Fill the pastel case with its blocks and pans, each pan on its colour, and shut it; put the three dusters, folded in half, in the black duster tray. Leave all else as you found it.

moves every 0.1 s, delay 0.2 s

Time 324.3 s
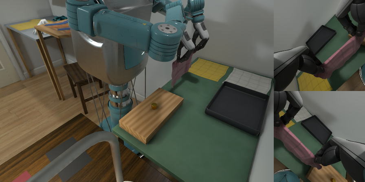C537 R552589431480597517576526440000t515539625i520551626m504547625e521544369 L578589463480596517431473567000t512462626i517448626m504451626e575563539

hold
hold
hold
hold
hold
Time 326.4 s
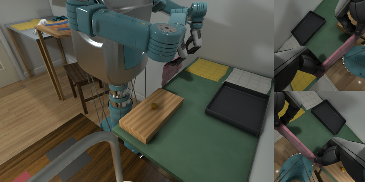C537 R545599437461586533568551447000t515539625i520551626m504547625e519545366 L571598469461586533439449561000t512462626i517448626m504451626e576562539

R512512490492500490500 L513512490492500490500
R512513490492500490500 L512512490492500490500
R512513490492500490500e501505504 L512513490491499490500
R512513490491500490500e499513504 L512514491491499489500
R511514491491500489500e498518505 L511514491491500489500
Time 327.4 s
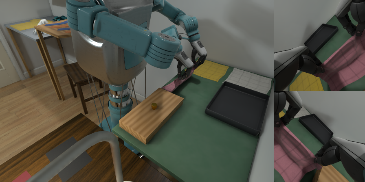C537 R559614426496600503579505439000t515539625i520550626m504547625e519555371 L585614457496600503428495569000t512462626i517448626m504451626e567566547

R510516491491500489500e494520507 L511515491491500489500
R511514491490500488500e494519507 L511514491490500488500
R511512492490500488500e494519508 L510512492490500488500
R510511492490500488500e493518507 L510510492490500488500
R510509491490500487500e492517507 L511509492490500487500
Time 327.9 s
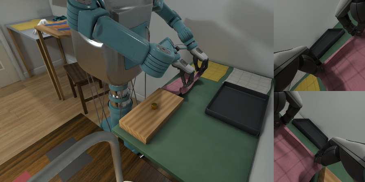C537 R565621420517598486577478440000t515539625i520550626m504547625e516566374 L592621451517598486430522568000t513462626i517449626m504451626e560573548

R510509491490500487500e492517507 L511509491489500487500
R510509491490500488500e492517508 L510508491489499488500
R509508492491500489500e492516507 L509507493491499489500
R508506494492500490500e491515506 L508506494493500490500
R505504496494500493500e492512505 L506505495495500493500
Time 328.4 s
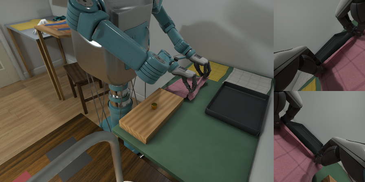C537 R572626415537587469569451446000t515539625i520550626m504546625e512574378 L598625446537587468437549561000t513462626i517449626m504451626e550583547

R503503497496500496500e494508502 L504503497496500496500
L502501499498500498500
R501501499500500499500
hold
hold
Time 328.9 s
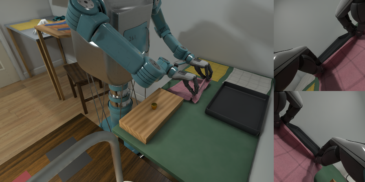C537 R574627413545581462564441451000t515539625i520550626m504546625e509578380 L600627444544581462442558557000t513462626i517449626m504452626e545587545

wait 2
R500501500 L500502500
R500502500e496505499 L501503500
R501505499501500501500e493507500 L502505500501500500500
R502507498501500502500e493507499 L502507499502500501500
R502508498502499503500e494506499 L502508498503500503500
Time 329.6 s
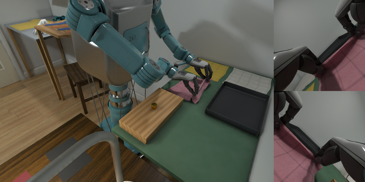C537 R574628413545581462564442450000t515539625i520550626m504546625e508580380 L601628444544581462442558557000t513462626i517449626m504452626e545587545

R502509498504500505500e493506497 L503509498504500505500
R503507497507500508500e493505495 L504507497506500507500
R503505498509500510500 L504505497508500510500
R503503497509500511500 L503503498510500512500
R503502498510500512500 L503502499510500512500
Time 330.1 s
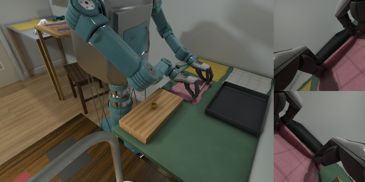C537 R575632412536588470570453446000t515539625i520551626m504546625e505582378 L602632443537587469438548561000t513462626i517449626m504451626e553585542

R502501498510500512500 L502501499510500512500
R502501498510500512500 L502501498510500512500
R502501498510499512500 L502502498510500512500
R502501498509499511500 L502502499509500512500
R502501499507500509500 L502501499508500510500
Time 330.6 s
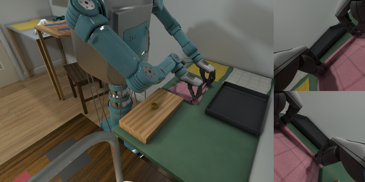C537 R576633411516598487577479440000t515539625i520551626m504547625e505581374 L603634443517598486430522568000t513462626i517449626m504451626e565579536

R501502499506501508500 L502501499506500508500
R501501499505500505500e503496497 L501501499504500506500
R501500499503500503500 L500501499503500504500
L500501500
hold
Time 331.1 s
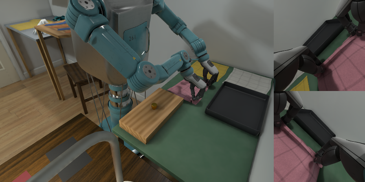C537 R576634411502600498579497439000t515539625i520551626m504547625e506579373 L603634443502600498428503569000t513462626i517449626m504451626e570577532

hold
hold
hold
R500502500
R500503500 L501502500
R500504500
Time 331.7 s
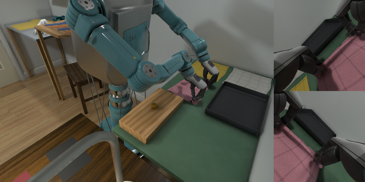C537 R576634411501600499579498439000t515539625i520551626m504547625e506579373 L603634443502600499428502569000t513462626i517449626m504451626e570577532

R500504500 L500502500
hold
hold
R500501499
hold
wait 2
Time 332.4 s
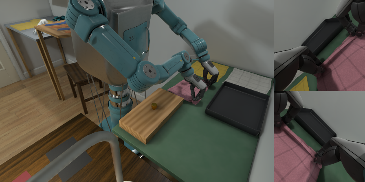C537 R576635411502600499579498439000t515539625i520551626m504547625e506579373 L603634443502600499428502569000t513462626i517449626m504451626e570578531

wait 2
Rt502519492i500486494m500497497 Lt504478492i503514495m501505497
Rt500504497i501501499m500510500 Lt503494497i503501499m500493500
Rt499486499i500517501m500521501 Lt502512499i503483501m500483500
Rt499480500i500523500m500524502 Lt501519499i500477500m500480500
Rt500478500i499522499m500519500 L500500500t501521499i500476499m500484499
Rt500488501m500510500 Lt500512500i500485498m500488500
Rt500496500i499504499 Lt500504500i500495499
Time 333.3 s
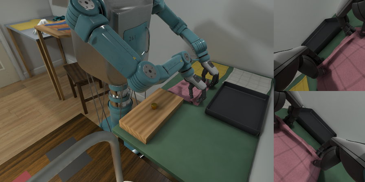C537 R576635411501600499579498439033t515523624i522571626m504570626e506579373 L603635443502600499428502569031t515477625i521430626m504432625e570578531

hold
Lt500499500m500499500
Li500501501
R501500500i500499501
R502500499 L501501499i500501500
R502501499 L501502499
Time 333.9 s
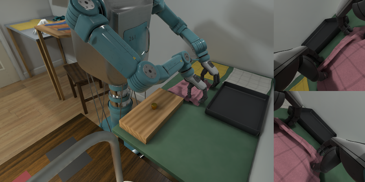C537 R576635411501600499579498439041t515519624i521575625m504574626e506579373 L603635443502600499428502569041t515481625i521425626m504426625e569578532

R502501498 L501502499
R502502498 L501502499
R502502498t500501500
R502502498 L501502500
R503501497 L502502499
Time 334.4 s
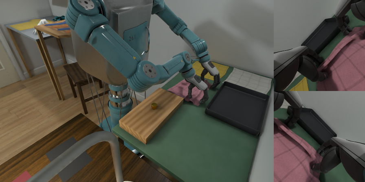C537 R577635410501600499579498439042t515518624i521574626m504574626e506579373 L603635442502600499428502569041t515482625i521426625m504426625e570578531

R503501497t500503500
R503501497t500504500 Lt500497500
R503501497 L501502499
R503502497 L502501499t500496499
R503501498t501504500 Lt500495499
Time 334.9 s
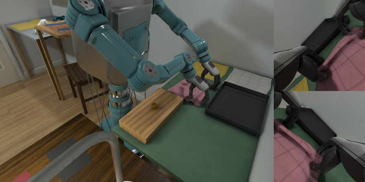C537 R578635409501600499579498439041t515518625i521574626m504574626e506579373 L603635442501600499428502569043t515483625i521426625m504426625e570578530

R503501498 L502501499t500495499
R502501498 L501501499
hold
Rt501504499
hold
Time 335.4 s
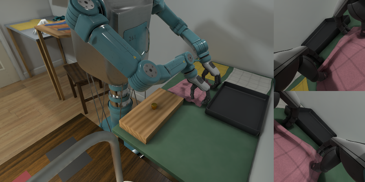C537 R579635409501600499579498439040t515519625i521574626m504574626e506578373 L604635442502600499428502569040t515480624i521426625m504426625e570578530

Rt500503499
hold
Rt499500500 Lt500498500
Rt500499500
Ri500501499
Rt500498500
R500499500 L500500500
R500497501500502501500t499497500 L499498500500501500500t500498501
R499495502501503501500t500498501 L498495501500502501500
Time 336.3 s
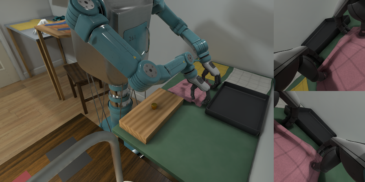C537 R579635408501600499579498439038t515521624i521574625m504574625e506578373 L604635442502600499428502569040t515480624i521426625m504426625e570578530

R498495504501502501500i500500501 L496495504t500501500
R497497504501501501500 L494497507
R496500505 L492500508501500501500
R496501504i500499500 L493501507t500501500
R497502503 L495502504
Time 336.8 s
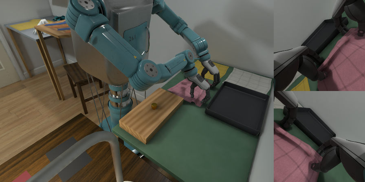C537 R578633410500600500577500436041t515519625i521575626m504574626e507578374 L602634444501600499429501571039t515480624i521426625m504426625e570576533

R499503501 L498502502
L499502501
R500501500
L500501500
hold
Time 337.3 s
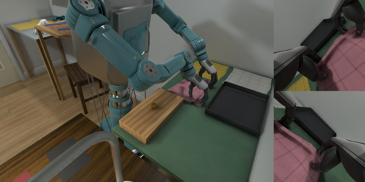C537 R577635411500600500577500436040t515519625i521574626m504574626e506579374 L600634445500600500429500571040t515480624i521426625m504426625e569576534

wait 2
R500501500 L500501500
R500502500 L500503500
R500504500 L500504500
R500504500 L500504500
R500504500 L499504501
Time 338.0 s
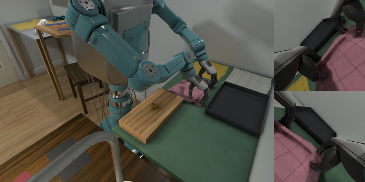C537 R577635411500600500577500436040t515519625i521574626m504574625e506579375 L600635445500600500429500571040t515481624i521426625m504426625e569577534

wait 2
R500503500t500501499
Rm500501500 L500503500
R500502500 Li500499501
Ri500501500
L499503501t501500500m501499501
hold
Li500498500m501499500
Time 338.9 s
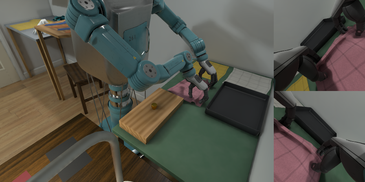C537 R577635411500600500577500436040t515520624i521574625m504574625e506579375 L600635445500600499429501571040t515481624i521427626m504426625e569577534

hold
Lm500499500
Ri501501500
R499502500t500494501i501507500m500508500 Lt500506500i500492500m499493500
R499502501t500488501i501515500m501515500 L499503501t500513500i500485500m500486500
R498502502i500517499m501517499 Lt500521499i501477499m500478499
Rt500490500i500515499m500514500 L499502501t500521499i501477498m500479499
R498503501t500492500i500509499 L499503502t500517498i501481497m500483499
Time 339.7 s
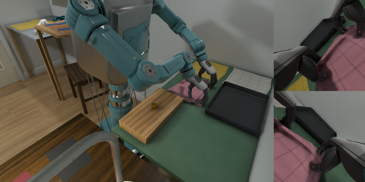C537 R577635411500600500577500436054t515514625i522582625m504583625e506580375 L600635446500600499429501571054t515487625i521420626m504418625e569577534

R497502502t500492499i500498500 L499502502t500505499i500493498
R497502502t500493499i500494501m500501500 Lt500496501i499505502m500496501
R498503501t500506499i499493501m500498500 L499502501t500485502i499514503m500506501
R497503501t501517499i499491501m500493500 Lt501478501i499518502m500511501
R496503502t501525498i499488500m500490500 L498503502t501478500i500516500m500512500
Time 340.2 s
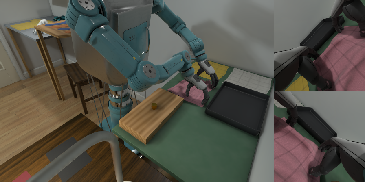C537 R576635412500600500577500436072t515504624i521589625m504594625e506580375 L599636446500600499429501571085t515502624i521402624m504402624e568577535

Ri500488500m500490500 Lt501481499i500513500m500510500
R498503501t500510499m500492500 L499503502t501487499i500509500m500509500
Rt500502500m500493500 L499503501t501492499i500507499m500508500
Rt500498501 Li500507499m500507500
Rt500496501i500495499 Lt500501500m500505500
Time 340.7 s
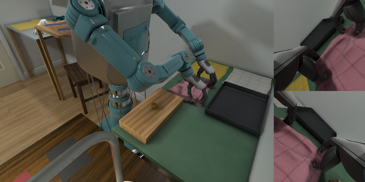C537 R575635412501600500577499436040t516528622i521581626m505584625e505580375 L599635446500600499429501571047t516479624i521418626m504416625e568576536

Lm500504500
Ri500496500 L499503501
Rt500497500i500498500 Lt499502500
Rt500497501
Ri500499500 Lt499503500
Rt500498501
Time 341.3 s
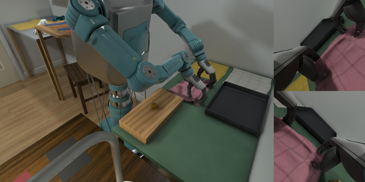C537 R575635412501600500577499436041t516524624i521578625m505581625e505580375 L599635447500600499429501571042t515479624i521423625m505423625e568576536

R499502501 Lt500504501i500501501m500500501
Ri500499500 Lt500510501i500494501m500493501
R499501501 Lt500516501i500487501m500486501
Lt500517500i500484500m500484500
Lt500515499i500483499m500486499
Lt500509499i500485498m499489499
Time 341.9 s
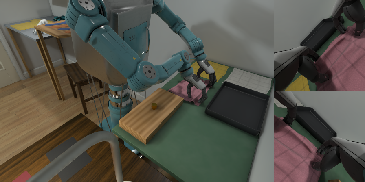C537 R575635413500600500577500436041t516523624i521578625m505580625e505580375 L598635447500600499429501571063t515493625i521417626m505414625e568576536

Lt500503500i500488499m499492500
L500503500i501493499m499493500
Li500501500
R501501499 L501502499i500506501m500494501
R502501498 L502502498t501495500i500505501m500502501
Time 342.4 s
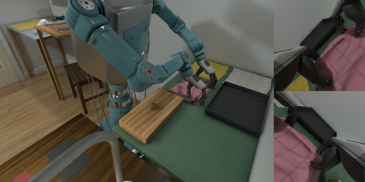C537 R575635413500600500577500436041t516523624i521578625m505580625e505580375 L598635447500600500429501571082t515500624i521401625m504405624e568576536

R503501498 L503501498t501488501i500507502m500506501
R503501497m500500501 L503502498t501481500i500510501m500508500
R503501497 L503502498t500486500m500507500
R503501497 L503502498t500493500i500504500
R503501497 L503502498t500497499i500504499m500504500
